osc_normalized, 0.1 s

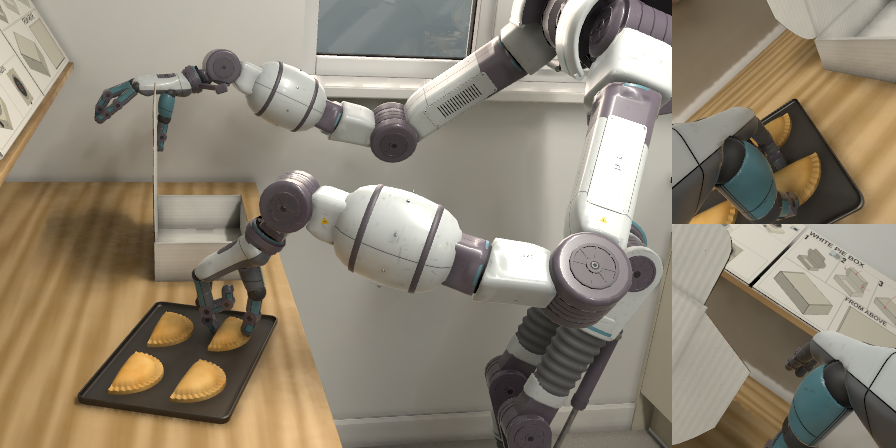R 973 -157 1052, 45 16 -88, 84 27 48, 119, tips 21 -14 152, 30 130 154, 6 130 154. L 685 435 887, -8 1 -100, -98 15 9, 19, tips 22 -31 153, 23 -85 154, 9 -55 79. Base. Camera 567 1622 1507, -4 -94 -34, -100 1 6

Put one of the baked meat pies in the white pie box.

[0.000, 0.000, 0.000, 0.000, 0.000, 0.000, -1.00, 0.000, 0.000, 0.000, 0.000, 0.000, 0.000, 0.000, 0.000, 0.000, -0.002, 0.000, 0.014, 0.000, 0.000, 0.000, 0.93, 0.000, 0.000, 0.000, 0.000, 0.000, 0.000, 0.000, 0.000, 0.000, 0.000, 0.000, 0.000]
